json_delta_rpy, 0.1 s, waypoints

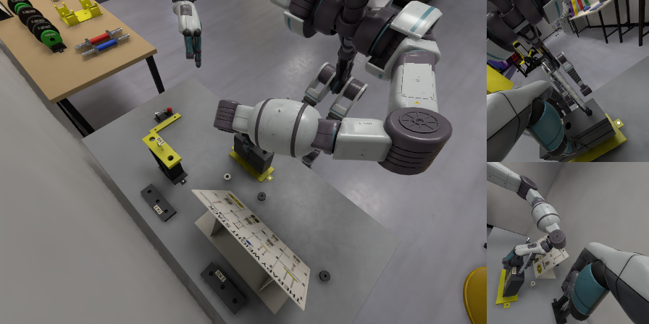R 602 -272 390, 20 24 -95, 59 75 31, 0, tips 30 55 100, 26 60 154, 8 55 93. L 575 -1 160, 1 -1 -100, 100 -2 1, 54, tips 21 -17 153, 30 -92 155, 6 -92 155. Base. Camera 985 303 881, -38 -33 -87, -70 72 3

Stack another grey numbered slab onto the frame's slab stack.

{"right": {"position": {"x": 0.5, "y": 0.0, "z": 0.1}, "thumb": {"thumb_x": -0.1, "thumb_y": -0.1, "thumb_z": -0.1}, "index": {"index_x": -0.1, "index_y": -0.4, "index_z": 0.1}, "middle": {"middle_x": 0.0, "middle_y": 0.0, "middle_z": -0.1}}, "left": {"position": {"x": 0.0, "y": 0.1, "z": 0.4}, "rotation": {"roll": 0.0, "pitch": -0.1, "yaw": -0.1}, "grip": 0.45, "thumb": {"thumb_x": 0.1, "thumb_y": -1.2, "thumb_z": 0.0}, "index": {"index_x": 0.0, "index_y": -1.1, "index_z": 0.0}, "middle": {"middle_x": 0.0, "middle_y": -1.6, "middle_z": 0.0}}, "base": {"forward": 0.7, "left": 0.0, "turn_left": 0.0}}
